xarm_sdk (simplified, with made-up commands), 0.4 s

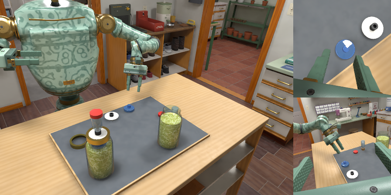R 399 -121 1179, 11 99 -7, 99 -10 10, 110. L 406 274 970, 40 -29 -87, -57 -82 1, 42. Base. Camera 1274 -95 1482, -77 39 -51, 43 90 4
right.set_servo_cartesian([399.0, -121.3, 1179.4, 125.9, -83.2, 138.0])
right.set_gripper_position(850)
left.set_servo_cartesian([405.5, 274.0, 970.2, 179.5, -29.6, -34.5])
left.set_gripper_position(325)
base.move(0.0, 0.0, 0.0)

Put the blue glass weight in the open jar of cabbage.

right.set_servo_cartesian([398.7, -121.5, 1179.2, 125.8, -83.2, 138.2])
left.set_servo_cartesian([394.7, 257.1, 953.7, 179.7, -25.2, -35.4])
base.move(-0.1, -0.1, 0.0)
